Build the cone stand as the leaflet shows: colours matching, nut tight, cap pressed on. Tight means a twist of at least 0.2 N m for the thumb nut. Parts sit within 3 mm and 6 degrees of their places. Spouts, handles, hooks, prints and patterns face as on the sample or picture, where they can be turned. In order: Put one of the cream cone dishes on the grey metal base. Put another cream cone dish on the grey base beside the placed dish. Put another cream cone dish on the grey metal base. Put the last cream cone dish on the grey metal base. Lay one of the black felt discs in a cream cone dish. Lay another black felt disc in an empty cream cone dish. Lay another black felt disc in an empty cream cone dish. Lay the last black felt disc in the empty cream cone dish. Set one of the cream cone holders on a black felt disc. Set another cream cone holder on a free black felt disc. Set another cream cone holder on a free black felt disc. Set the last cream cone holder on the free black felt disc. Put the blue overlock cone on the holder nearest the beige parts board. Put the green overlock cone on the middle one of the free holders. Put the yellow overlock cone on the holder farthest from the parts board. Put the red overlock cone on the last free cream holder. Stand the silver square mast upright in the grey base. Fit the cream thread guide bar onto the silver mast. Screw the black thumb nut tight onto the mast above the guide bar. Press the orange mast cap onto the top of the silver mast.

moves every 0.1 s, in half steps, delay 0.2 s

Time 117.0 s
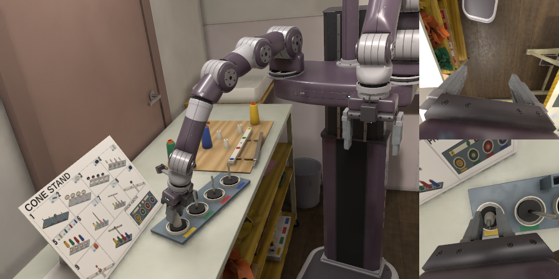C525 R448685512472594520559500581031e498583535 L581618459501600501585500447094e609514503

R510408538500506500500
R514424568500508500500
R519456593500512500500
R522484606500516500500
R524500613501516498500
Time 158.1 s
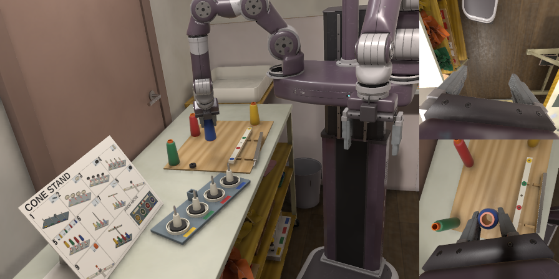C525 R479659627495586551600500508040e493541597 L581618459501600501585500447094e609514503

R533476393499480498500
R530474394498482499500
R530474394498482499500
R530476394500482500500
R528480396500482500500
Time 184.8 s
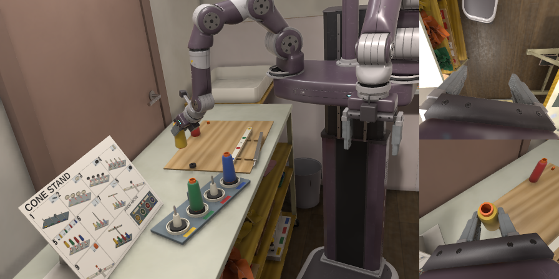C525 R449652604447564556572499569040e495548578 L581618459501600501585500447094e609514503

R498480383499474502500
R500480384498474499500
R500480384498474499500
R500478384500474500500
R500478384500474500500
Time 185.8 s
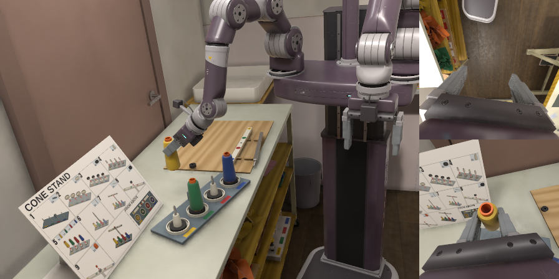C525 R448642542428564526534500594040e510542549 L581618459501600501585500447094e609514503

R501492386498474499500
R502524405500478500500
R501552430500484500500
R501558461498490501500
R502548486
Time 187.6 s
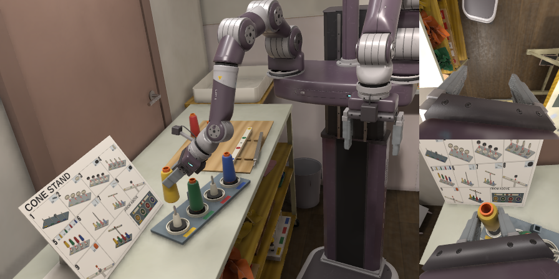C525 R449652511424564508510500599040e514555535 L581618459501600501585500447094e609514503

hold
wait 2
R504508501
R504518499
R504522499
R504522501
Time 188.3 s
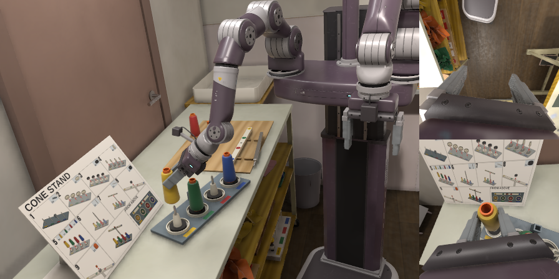C525 R449653511424564508511500599040e513556535 L581618459501600501585500447094e609514503

R501520502
R501520502
R501532502
R504546501
R504556501
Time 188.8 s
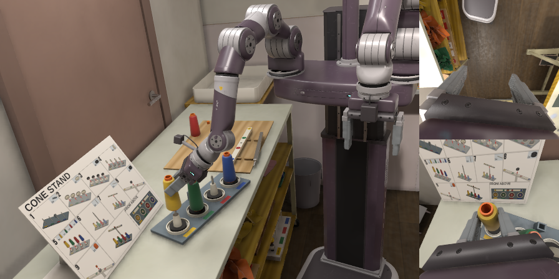C525 R449660511424564508511500599040e513561534 L581618459501600501585500447094e609514503

R501558502
R501548502
R501534502500498500510
R502516501
hold
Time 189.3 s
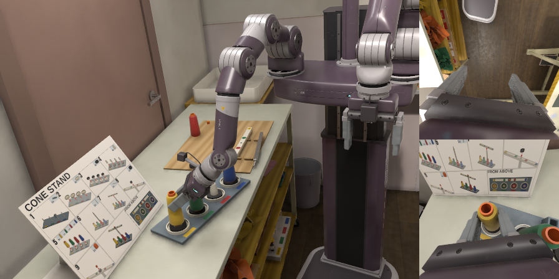C525 R449674511424564508511500599040e512575532 L581618458501600501585500447094e609514503

hold
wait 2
R501478502
R501452502
R501422504
R502406515500502500505
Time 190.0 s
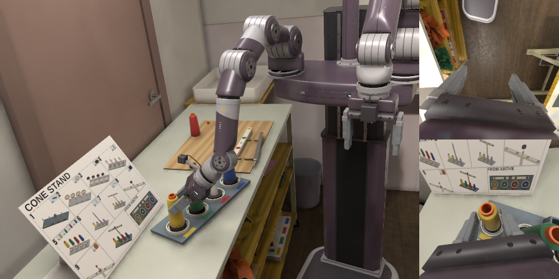C525 R449674511424564508510500600050e512575532 L581618458501600501585500447094e609514503

R501410542499506498500
R498426572499512496500
R497460599500514494500
R495490613500516494500
R495504619500518494500
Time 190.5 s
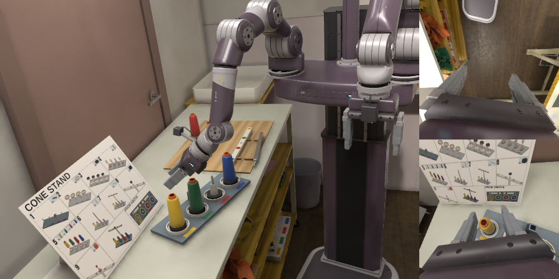C525 R449653519425565510513501599055e512554538 L581618458501600501585500447094e609514503

R497508620500518494500e468486547 Le499504498
R499508620500516494500
R499506618500516494500
R499506618499518496500
R499506618499518496500
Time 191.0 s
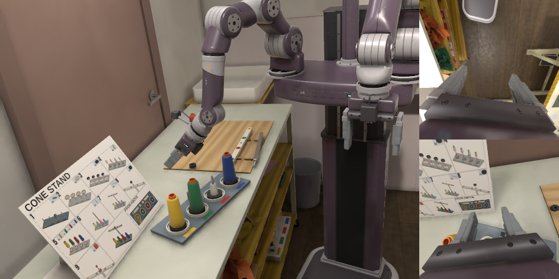C525 R447653549431570519527501596055e505548552 L581618459501600501585500447094e609515503

R502508617500516494500
R504508616498516493500
R504506616497516495500
R506506618499516496500
R508506617499516496500
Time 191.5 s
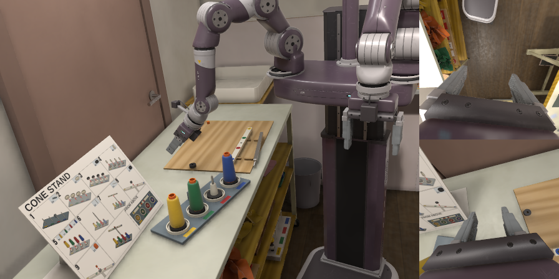C525 R447656580438574527541500591055e499546570 L581618459501600501585500447094e609515503

R509506615497518495500
R507506614497518495500
R509506615497516495500
R509506615497516495500
R511506615497516495500
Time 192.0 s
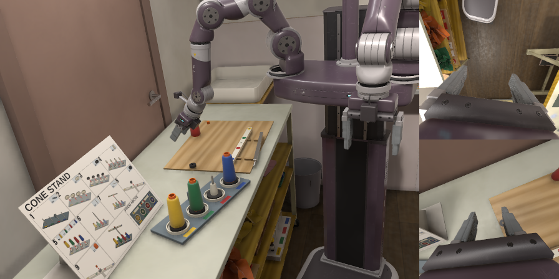C525 R448658610447578534554500584055e496546591 L581618459501600501585500447094e609515503

R513506616497516495500
R515506615497516495500
R513506614497516495500
R513506614497516497500
R515506615497516497500
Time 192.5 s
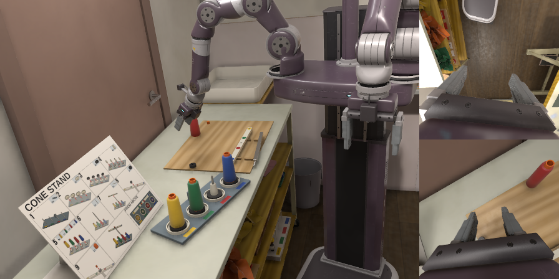C525 R450661641456581538565500576055e498548612 L581618459501600501585500447094e609515503

R515504615497516497500
R513504614497516495500
R513504614497516495500
R512506610497516497500
R511506601496516499500
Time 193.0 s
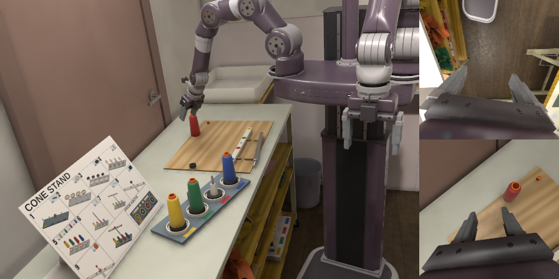C525 R454663671465584540575500566055e501552630 L581618459501600501585500447094e609515503

R509504579498512499500
R505500555499508498500
R502498528
hold
R500496500
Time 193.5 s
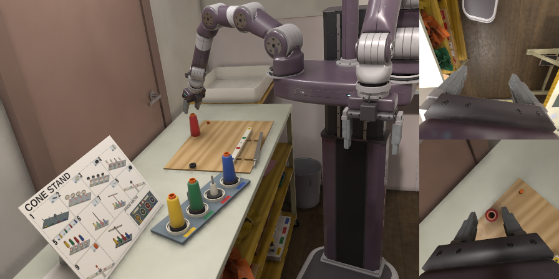C525 R456664695472587541582500557055e500556645 L581618459501600501585500447094e609515503

hold
hold
hold
hold
hold
R503498497
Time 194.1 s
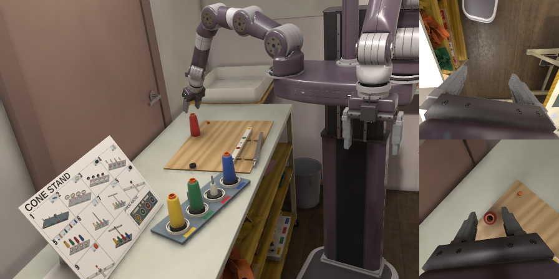C525 R456664696472587541583500556055e500556645 L581618459501600501585500447094e609515503

hold
hold
hold
R504512495
R502526492
R502536494
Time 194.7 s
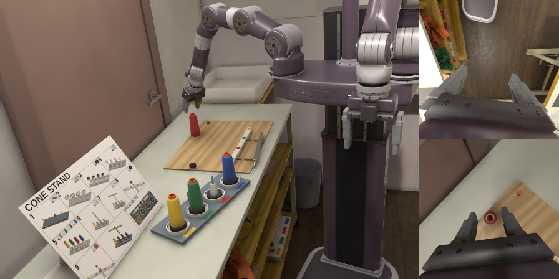C525 R456664696472587541583500556055e500556645 L581618459501600501585500447094e609515503

R503542497
R502544499
R502544499
R502538499
R502528499
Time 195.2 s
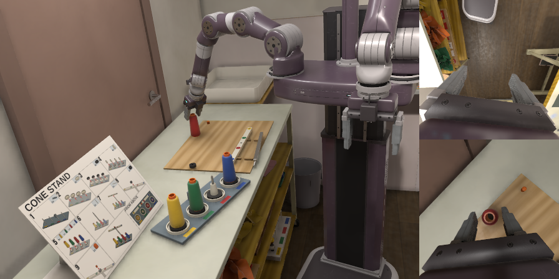C525 R456675695472587541583500556055e499566645 L581618459501600501585500447094e609515503

R502514499
hold
hold
R502498501500500500496
hold
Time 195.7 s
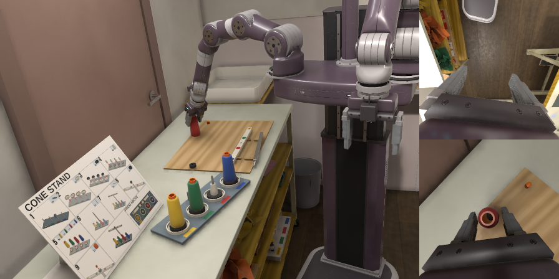C525 R456681694472587541583500556055e499572645 L581618459501600501585500447094e609515503

R502498499500500500496
hold
R502496499501500502496
hold
R502498499500500500496
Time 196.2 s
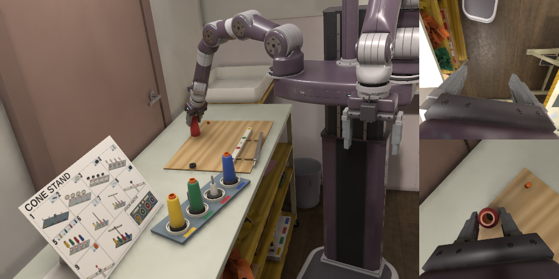C525 R456681694472587541583500556047e499572646 L581618459501600501585500447094e609515503

hold
R500498500500500500496
R502498499
hold
hold
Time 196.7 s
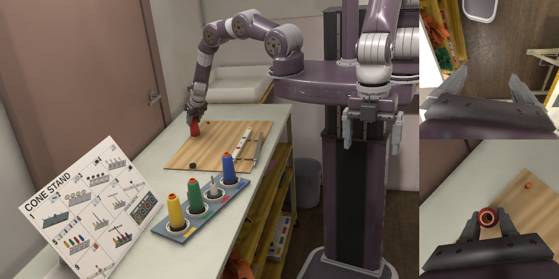C525 R456681695472587542583500556041e499572645 L581618459501600501585500447094e609515503

R503478497
R502460486
R503456453
R505466416
R503474395e481454443 Le500502500
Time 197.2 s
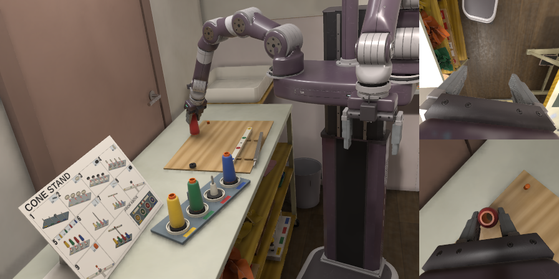C525 R456677693472586542583500556041e500568644 L581618459501600501585500447094e609515503

R503478387
R503482387
R503482387
R503482387
R503480387
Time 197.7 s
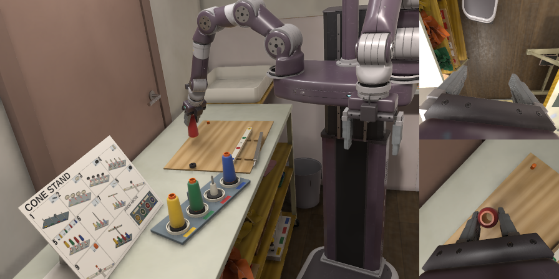C525 R456670667471586542583500556041e496557629 L581618459501600501585500447094e609515503

R503480387
R501482388
R501482388
R503482387
R505480387
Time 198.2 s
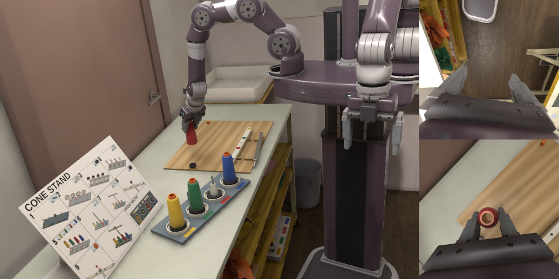C525 R456666638471586542583500556041e492549609 L581618459501600501585500447094e609515503

R509480388
R513480389
R515480388
R519482389
R525482391
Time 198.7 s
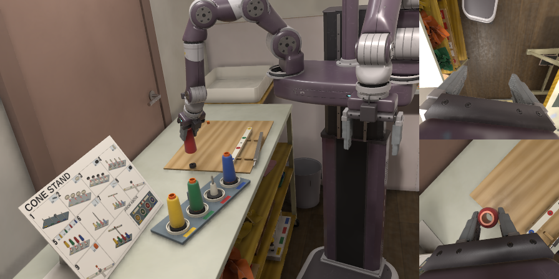C525 R458661608471586542583500556041e491544585 L581618459501600501585500447094e609515503

R531480392
R535480391500500500500
R541482393
R544482396
R551482402
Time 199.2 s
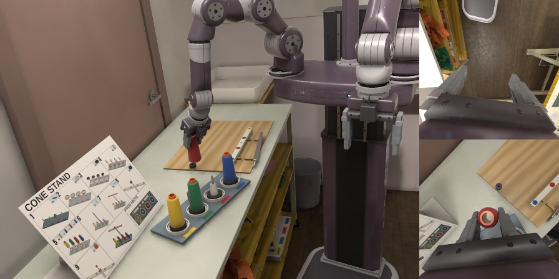C525 R465656579471586542583500556041e498540563 L581618459501600501585500447094e609515503

R552484411
R544488434
R534492455
R519494478
hold
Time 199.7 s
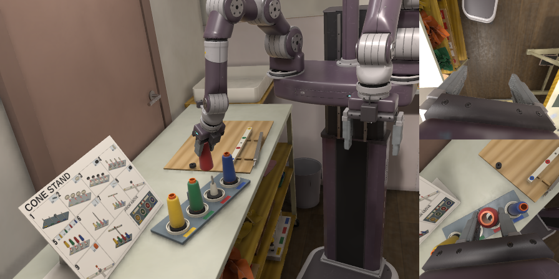C525 R477652554471586542583500556041e509537546 L581618458501600501585500447094e609515503

hold
hold
hold
hold
hold
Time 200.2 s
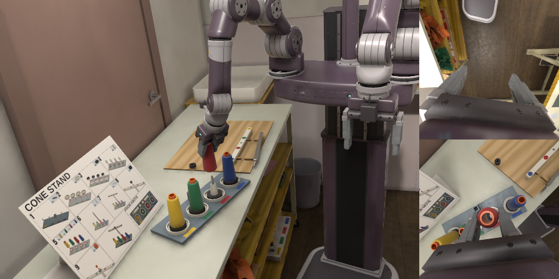C525 R479652552472587541583500556041e511537545 L581618459501600501585500447094e609515503

R501498502
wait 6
R502510501
R504520501
R504524501
R502522501
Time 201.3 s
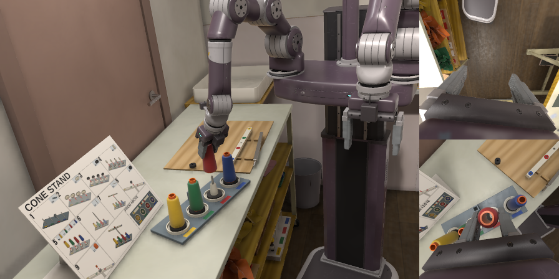C525 R479654552472587542583500556041e510537544 L581618459501600501585500447094e609515503

R502522501
R503522503
R503532503
R502544501
R502556501
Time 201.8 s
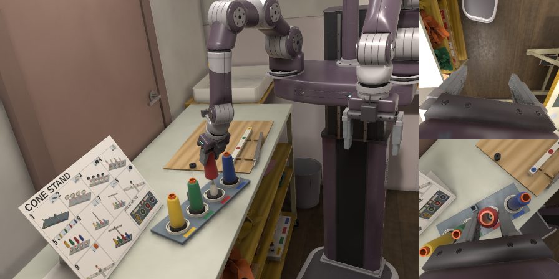C525 R479661552472586542583500556041e509543542 L581618459501600501585500447094e610515503

R502562501
R502552501
R501536502500500500510
R501516502500500500509
hold
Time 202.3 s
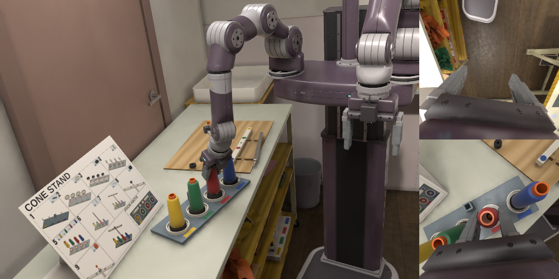C525 R479675552472586542583500556041e506557539 L581618458501600501585500447094e610515503

R502498501
hold
hold
R502478501
R502452501
R503424503
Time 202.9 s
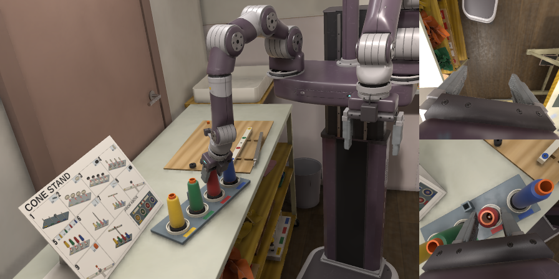C525 R479676552472586542583500556050e505559539 L581618459501600501585500447094e609515503

R505406505498504499477
R509408513498516499500
R515424521497528497500
R518456524495536496500
R520486526495538496500
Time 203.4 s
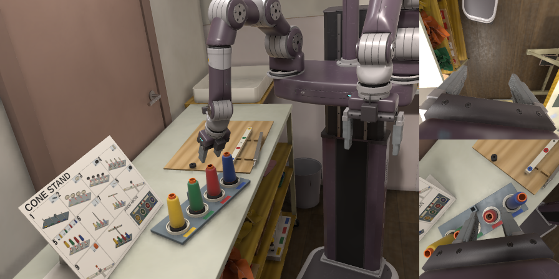C525 R480656553475587542587501550050e509541544 L581618459501600501585500447094e609515503

R520500526495540496500
R521502529494540498500
R521502527494538498500
R522502525492538498500
R520502524492538500500
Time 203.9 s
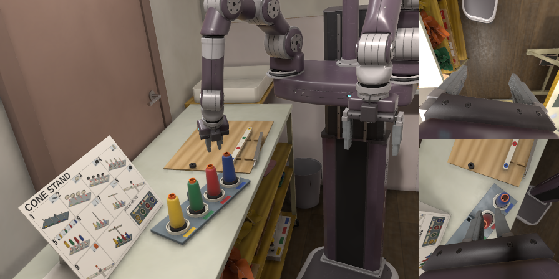C525 R485653560492590543599500517027e507535550 L581618458501600501585500447094e609515503

R520502524494538500500
R520504524494538500500
R520502524494538500500
R520502524493538502500
R518502524493538502500
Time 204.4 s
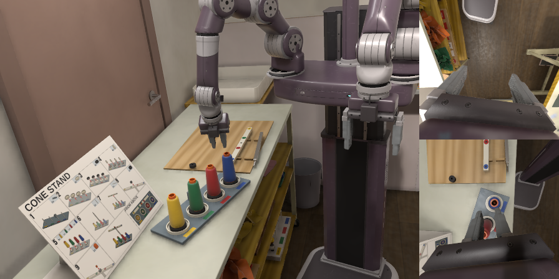C525 R490654566507593537598500482027e503534556 L581618459501600501585500447094e609515503

R519502522493538502500
R521502523493540502500
R519502522495538505500
R518500524495538505500
R518500524495538505500
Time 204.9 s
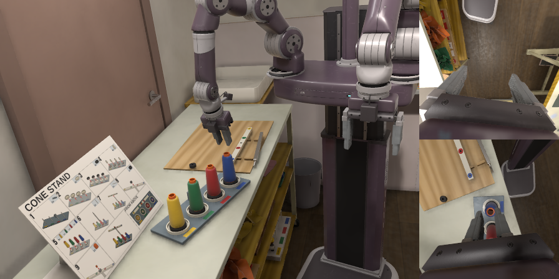C525 R495655572516595526586500448027e500533564 L581618459501600501585500447094e609515503

R516502523495538505500
R517502521495538505500
R517502521495538505500
R518502524496538505500
R516502523496538507500
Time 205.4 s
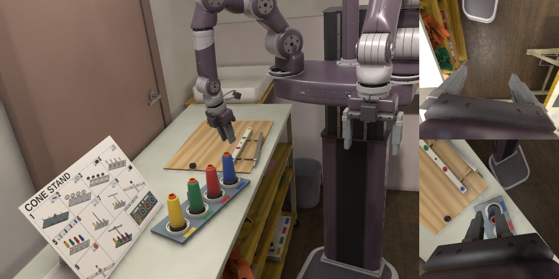C525 R499656578519597515562500422027e499532572 L581618459501600501585500447094e609515503

R517500521498538508500
R516500523498538506500
R516502523498538506500
R516502523498538508500
R516502523498538508500
